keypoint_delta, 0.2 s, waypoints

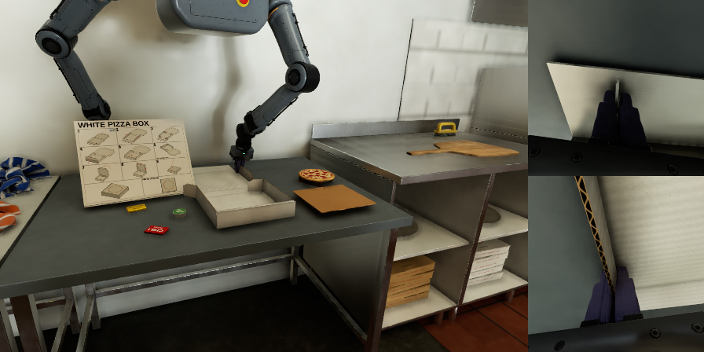R -109 442 1433, -19 92 33, -89 -2 -45, 7. L -595 424 1158, 18 91 -37, 90 0 43, 7. Base. Camera 461, 1 31 95, 100 -2 0

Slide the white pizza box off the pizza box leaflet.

R501496497528500514482501493 L502500501492499495505499502 B500500500
